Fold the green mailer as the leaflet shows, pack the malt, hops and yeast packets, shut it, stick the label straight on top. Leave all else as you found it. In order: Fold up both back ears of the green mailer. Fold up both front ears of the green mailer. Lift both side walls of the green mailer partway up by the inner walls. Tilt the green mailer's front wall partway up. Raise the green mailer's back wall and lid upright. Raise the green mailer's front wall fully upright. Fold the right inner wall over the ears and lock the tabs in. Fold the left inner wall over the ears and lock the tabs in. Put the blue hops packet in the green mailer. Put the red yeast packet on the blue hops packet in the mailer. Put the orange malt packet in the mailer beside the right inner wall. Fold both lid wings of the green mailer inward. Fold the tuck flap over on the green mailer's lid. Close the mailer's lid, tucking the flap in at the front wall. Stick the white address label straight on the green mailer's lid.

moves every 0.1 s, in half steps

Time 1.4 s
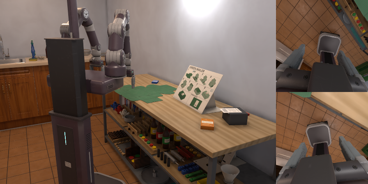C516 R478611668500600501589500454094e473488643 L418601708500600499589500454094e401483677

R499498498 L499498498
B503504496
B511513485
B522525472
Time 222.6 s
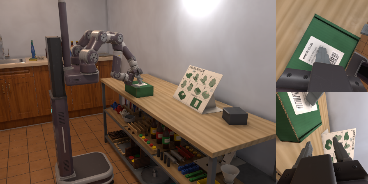C516 R505616720584538539534407516060e457525700 L505627751535587465427502431000e439525757

R521490476 L484486492
R521490476 L470486484
R521490476 L459494478
R521490476 L457500479
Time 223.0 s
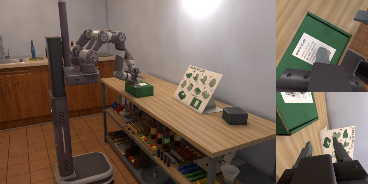C516 R510614715584538539534407516060e462523694 L498625747535587466428502431000e436521755

R522490476 L473508487
R522490476 L490514496
R523490477 L497514499
R522490476 L500508500
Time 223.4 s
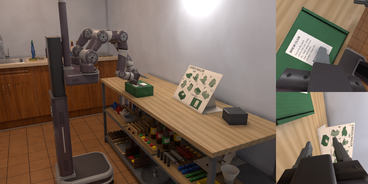C516 R516612710584538539534407516060e466521688 L496627746535587465428502431000e435521755

R521490476 L498508501
R521492478
R514494486
hold
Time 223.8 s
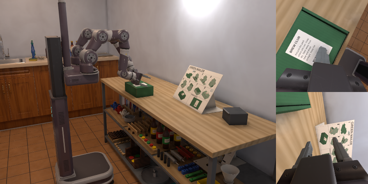C516 R519610706584538539534407516060e469520683 L496627746535587465428502431000e435522755

R498498501
hold
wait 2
R499500503
hold
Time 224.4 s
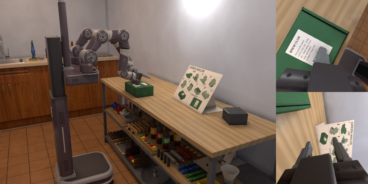C516 R519611706584538539534407516060e469520683 L496627746535587465427502431000e435522755

R499498503
hold
hold
hold
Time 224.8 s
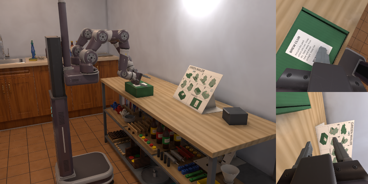C516 R519610706584538539534407516060e469520683 L496627746535587465427502431000e435522755

L497486499
L496466502
L489452515504500500500
L476450531508500503540
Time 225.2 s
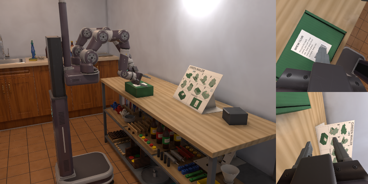C516 R519611706584538539534407516060e469520683 L494620749535588467428503431000e432516755

L461458553511500506540
L449468571514500507540
L444470579516500508520
L443470582517500510500
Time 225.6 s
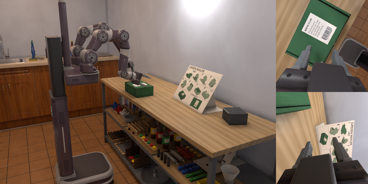C516 R519611706584538539534407516060e469520683 L485613762531592475427506431060e425507759

L442470580517500510500
L442470580519500509500
L440470581519500509500
L446474574516500508500
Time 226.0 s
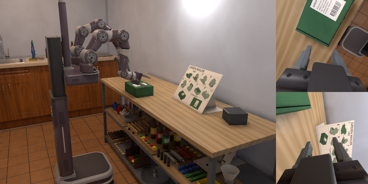C516 R519610706584538539534407516060e469520683 L471606782525596489427511433060e418500763

L465482547511500506500
L487494516
hold
hold
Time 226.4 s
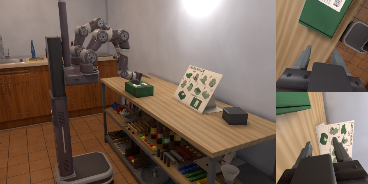C516 R519611706584538539534407516060e469520683 L469605786523597492427512433060e415498764

hold
hold
hold
hold
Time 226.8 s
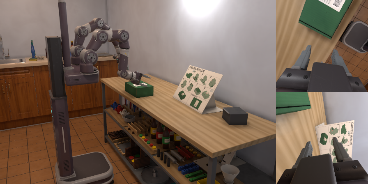C516 R519610706584538539534407516060e469520683 L469605786522597492427512433060e415498764

hold
hold
hold
hold
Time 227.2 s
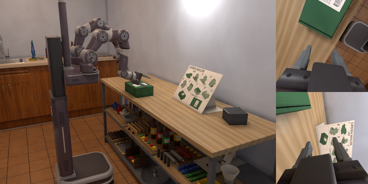C516 R519611706584538539534407516060e469520683 L469605786522597492427512433060e415498764

done
